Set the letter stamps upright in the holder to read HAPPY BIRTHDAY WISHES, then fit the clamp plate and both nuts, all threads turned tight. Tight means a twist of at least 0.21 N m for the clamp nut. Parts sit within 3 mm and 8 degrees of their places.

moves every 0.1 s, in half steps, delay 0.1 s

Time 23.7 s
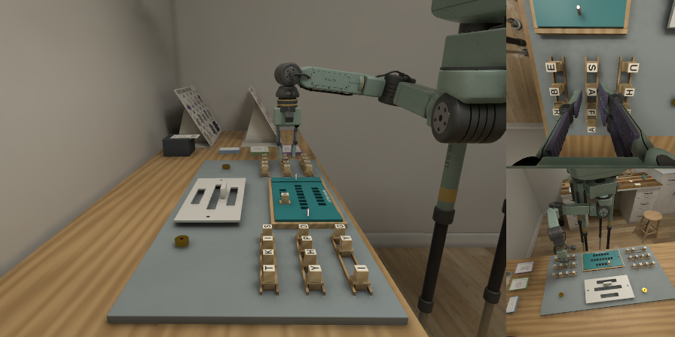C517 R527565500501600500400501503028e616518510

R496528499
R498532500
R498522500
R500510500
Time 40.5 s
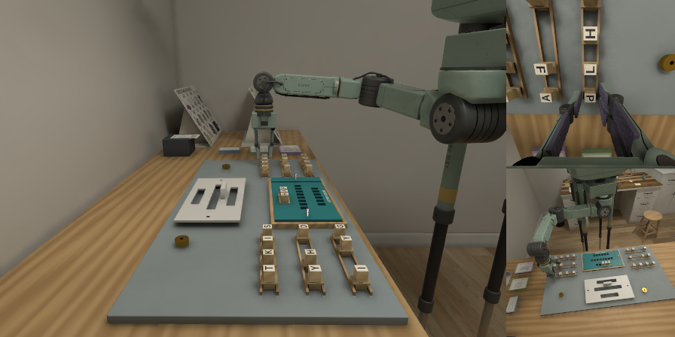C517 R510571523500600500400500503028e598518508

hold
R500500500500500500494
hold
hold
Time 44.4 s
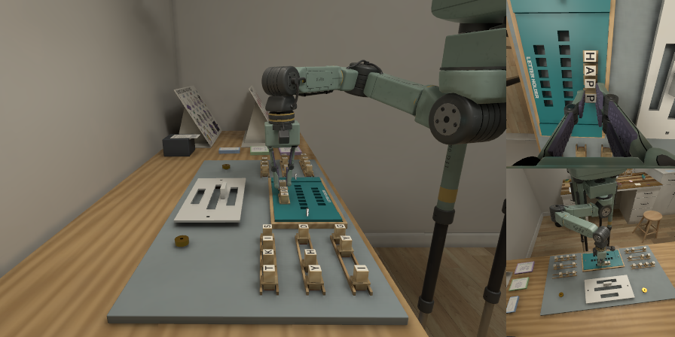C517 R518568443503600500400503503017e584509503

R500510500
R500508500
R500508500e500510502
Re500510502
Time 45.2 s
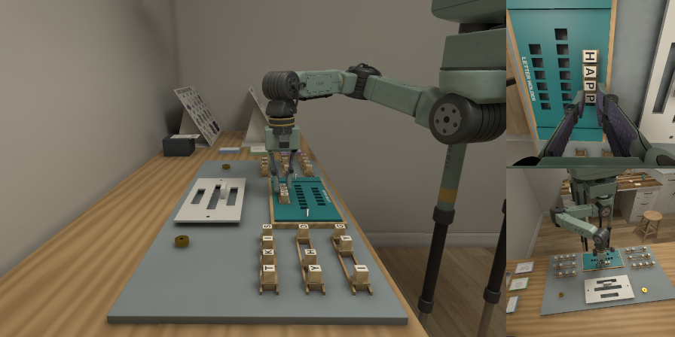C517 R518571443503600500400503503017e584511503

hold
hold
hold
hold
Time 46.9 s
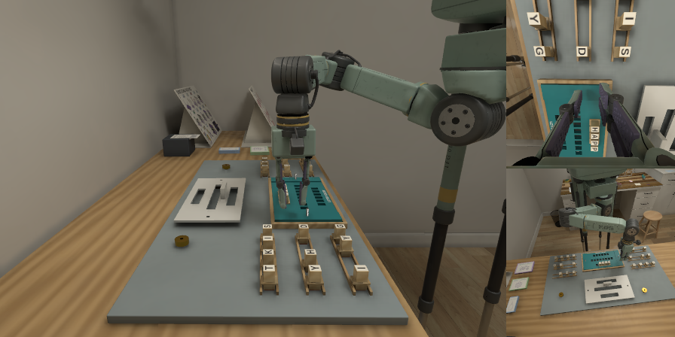C517 R520564401502600501400502503028e556502483

R504500389
R505500385500500502500
R507500388
R506500390
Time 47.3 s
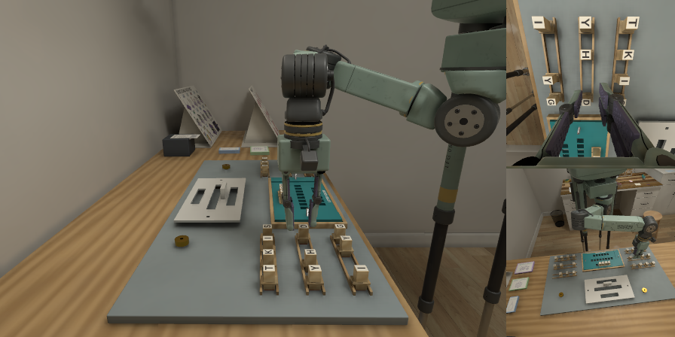C517 R521564378501600501400501503028e542499465

R505502395
R504504416
R503506446
R500504474
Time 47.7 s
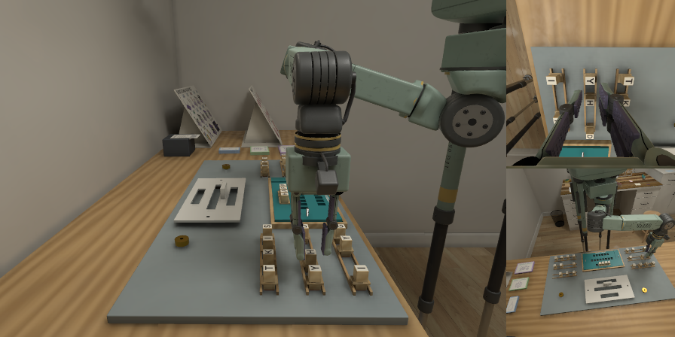C517 R522565356500600501400500503028e533498445

R499502492
hold
hold
R500508500
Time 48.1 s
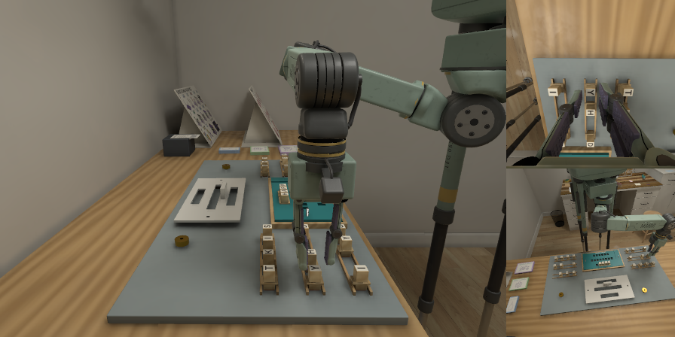C517 R522565353500600500400500503028e532499442

R500516500
R500526500
R498530500
R500524500
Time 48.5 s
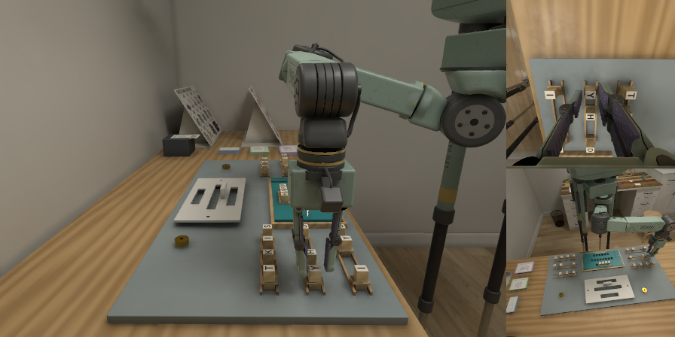C517 R522569353500600500400500503028e532500442

hold
R500502500
hold
R500500500500500500485
hold
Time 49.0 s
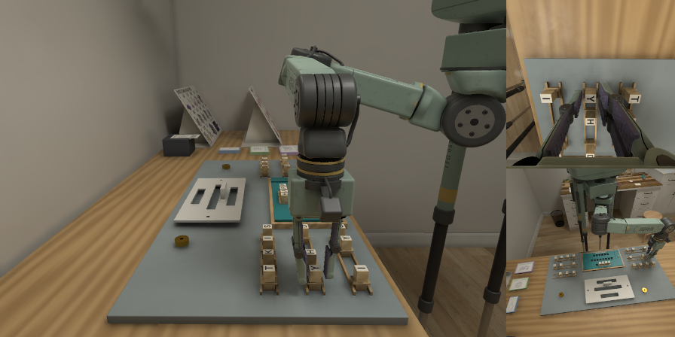C517 R522572353500600500400500503028e532502442

hold
hold
hold
hold
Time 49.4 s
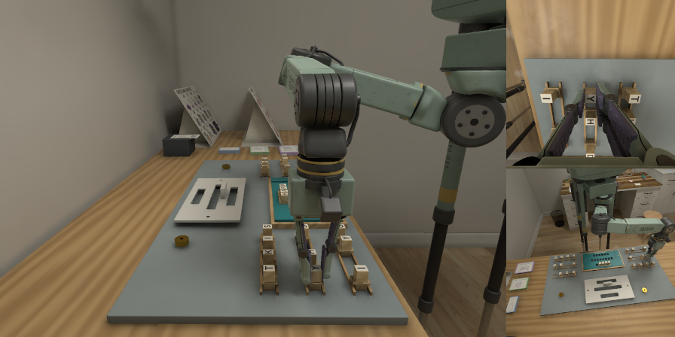C517 R522571353500600500400500503018e532501442

R500500500500500500495
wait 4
R500490500
R500476502
R499452508
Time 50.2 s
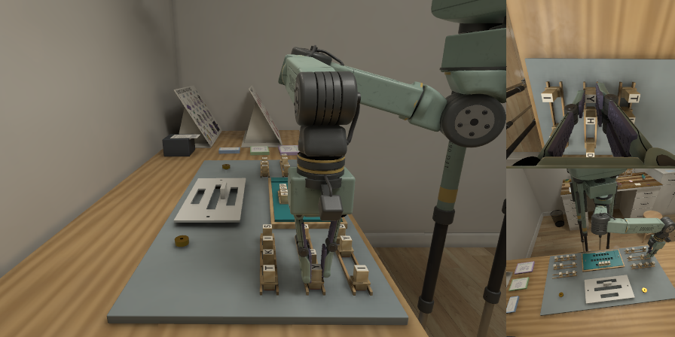C517 R522570353500600500400500503017e532501442

R498436522
R497442552
R496460583
R495482605
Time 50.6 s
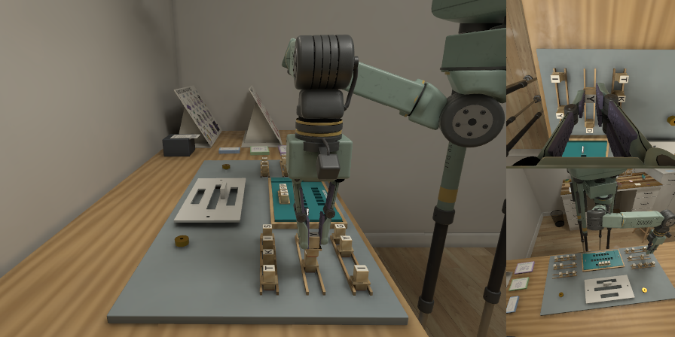C517 R522559360499600500400499503017e535496447

R495496613500500498500
R495502615501500496500
R495500617
R495500617501500496500
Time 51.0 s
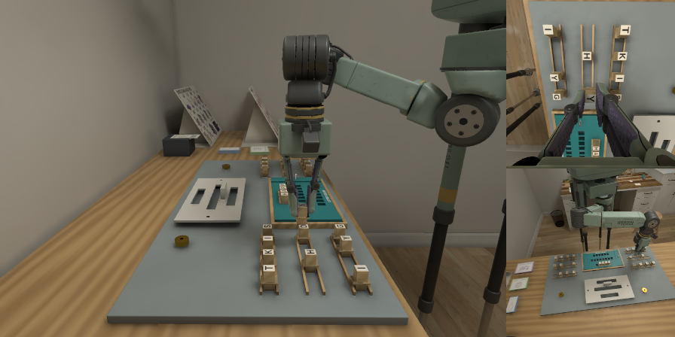C517 R521558383501600499400501503017e545497468

R495500613
R495502615503500496500
R495500615503500496500
R495500615
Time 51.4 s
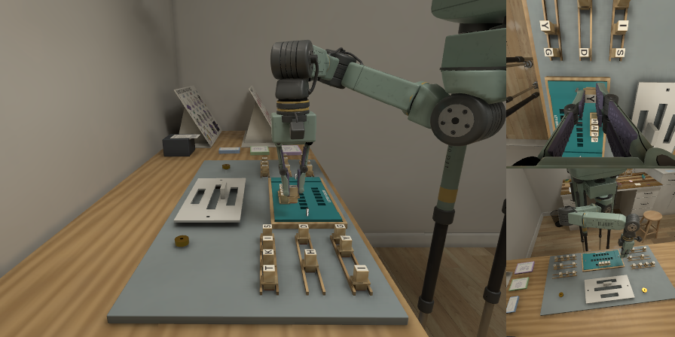C517 R520558407503600500400503503017e559500485

R495500615500500498500
R495502617
R495500613502500498500
R495502603502500498500
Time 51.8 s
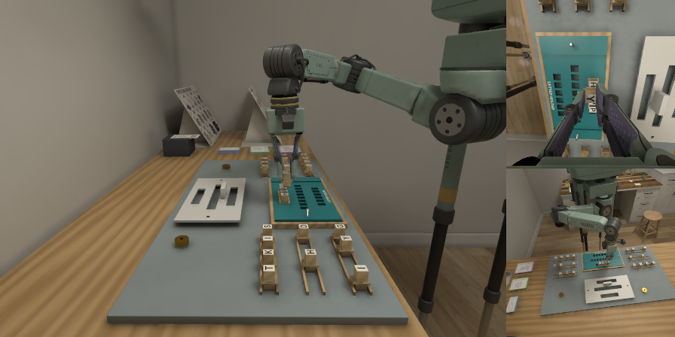C517 R519558431504600499400504503017e575505498

R495506592
R496524562
R499542532
R501542508
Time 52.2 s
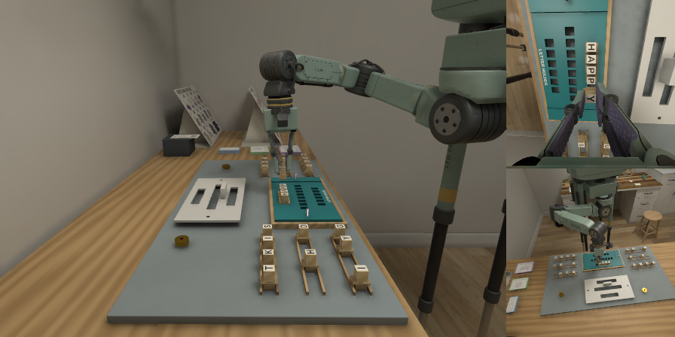C517 R518561448505600499400505503017e586509503

R500530500
R500516500
hold
hold
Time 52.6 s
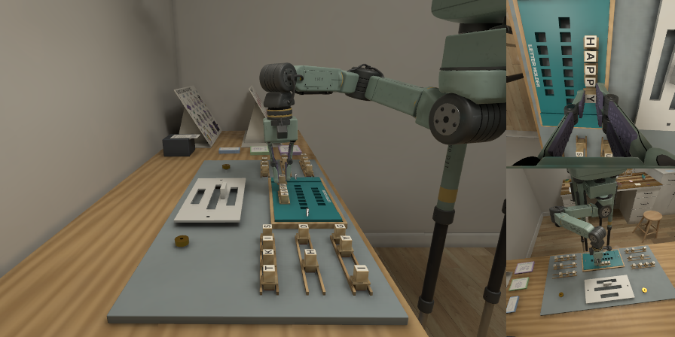C517 R518566448505600500400505503017e586512504

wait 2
R498504498
R498508498
R500510500
R500510500
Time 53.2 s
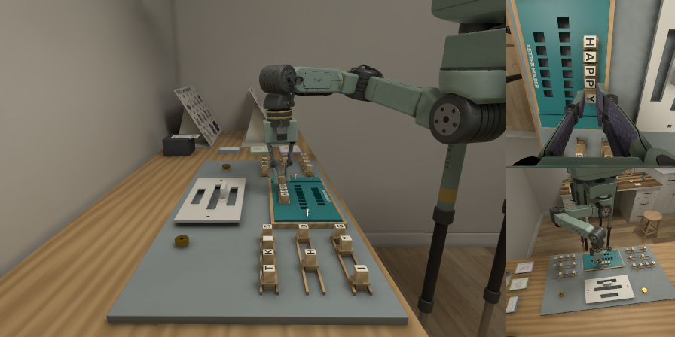C517 R518567448505600500400505503017e586512504

R500510500
R500510500
R500510500
R500510500
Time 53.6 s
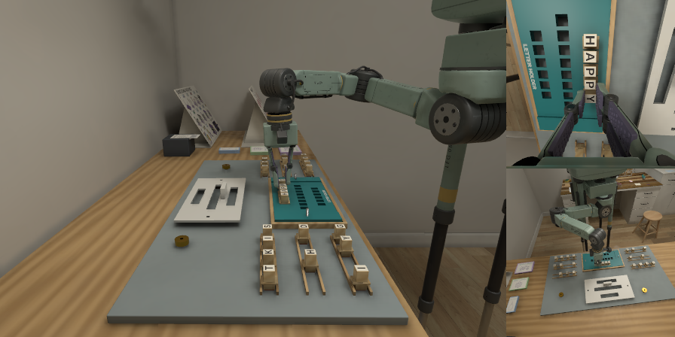C517 R518570448505600500400505503017e586513504

R500508500
R500506500
hold
hold
R500502500500500500511
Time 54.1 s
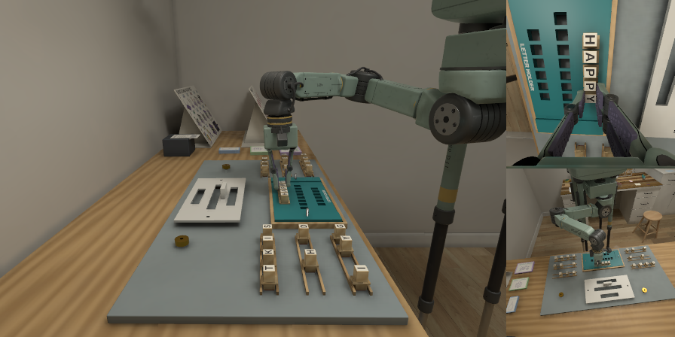C517 R518571448505600500400505503017e586514504

hold
hold
hold
R500494500
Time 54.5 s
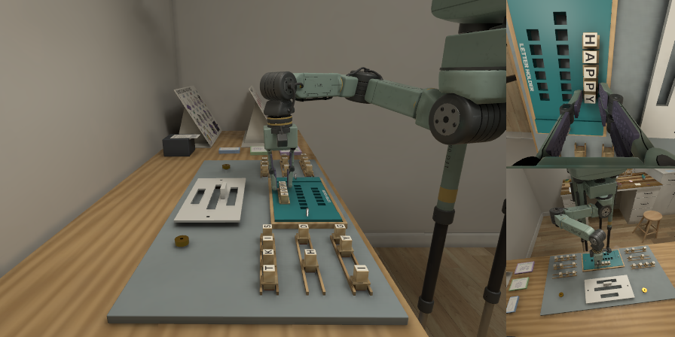C517 R518571448505600500400505503028e586514504

R500484502
R506472513
R516466535
R530470562
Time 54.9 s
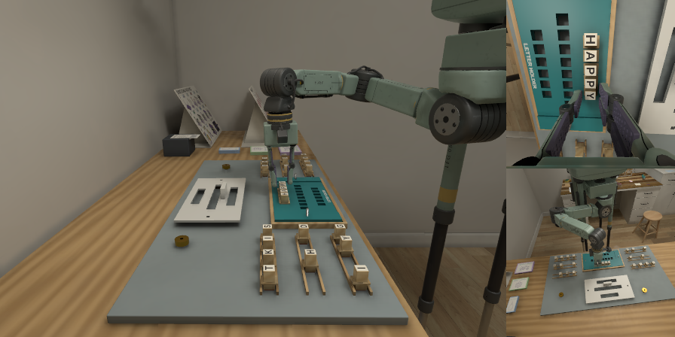C517 R519568449505600500400505503028e587513505

R542486586500500502500
R550496600499500504500
R553500606499500504500
R553500606501500504500
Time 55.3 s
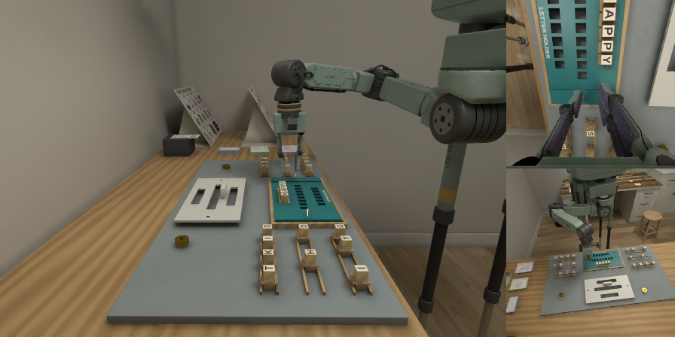C517 R527564465503600499400503503028e604513509

R551502606
R550502602502500502500
R550502600
R541502580e558496492
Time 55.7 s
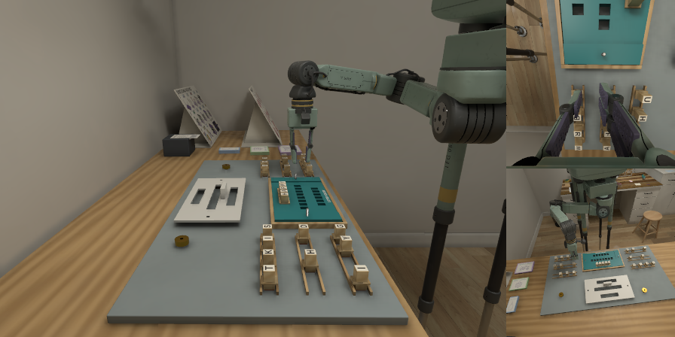C517 R538564487500600500400500503028e624517509

R524504551e536480492
R512506526e515480494
Re507488497
hold
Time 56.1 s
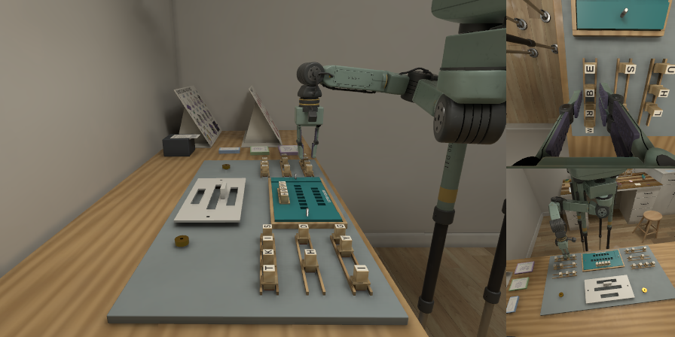C517 R544565499500600500400500503028e633515508

hold
hold
R500506500
R500516500
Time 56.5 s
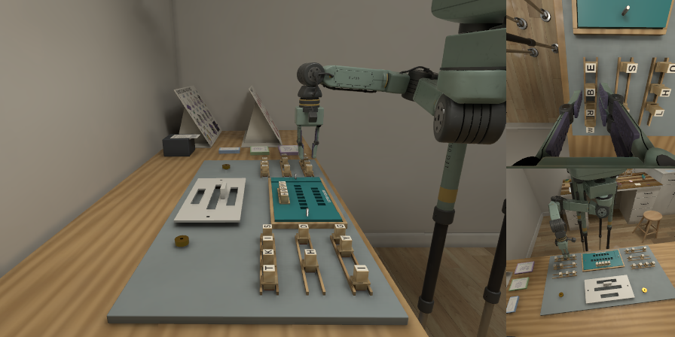C517 R544565500500600500400500503028e634514508

R500526500
R500532500
R500524500
hold
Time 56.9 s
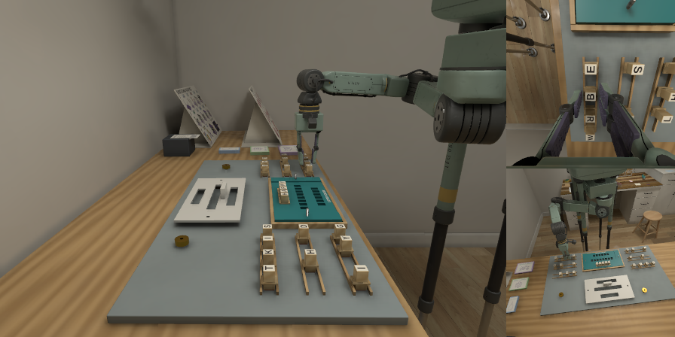C517 R544571500500600500400500503028e634517508

hold
R500500500500500500485
hold
hold
hold
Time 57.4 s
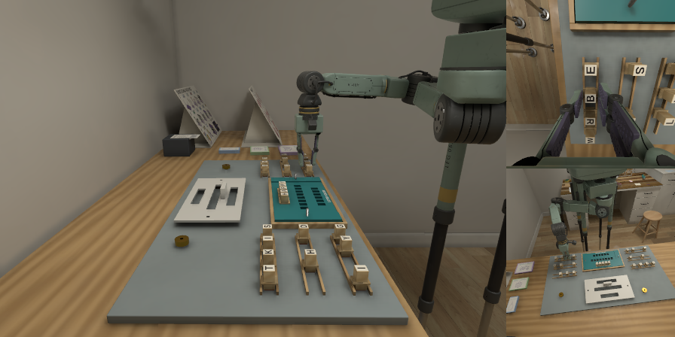C517 R544571500500600500400500503025e634517508

hold
hold
R500500500500500500494
hold
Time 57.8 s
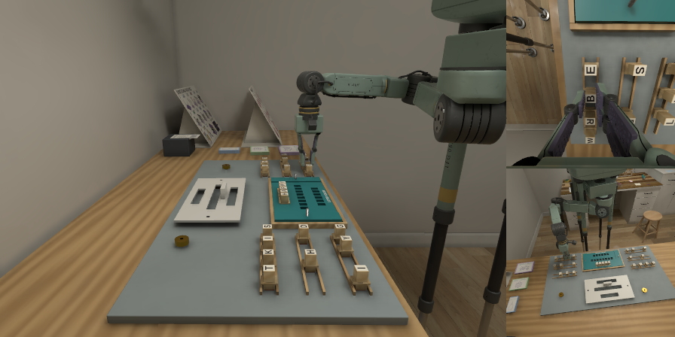C517 R544571500500600500400500503017e634517508

hold
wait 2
R500490500
R500476498500502500500
R499452494500508500500
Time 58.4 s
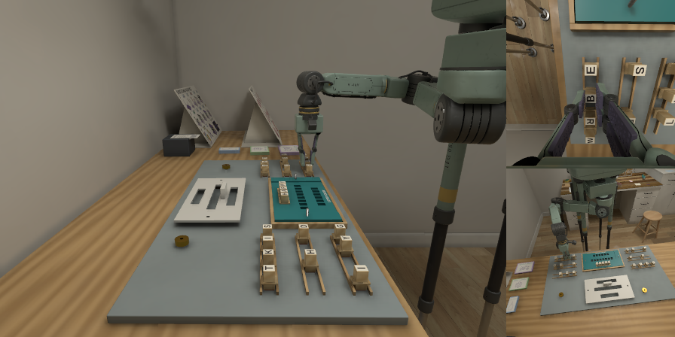C517 R544571500500600500400500503017e634517508

R497436483500520500500
R491442456500548500500
R487462431500576500500
R484482412498596500500
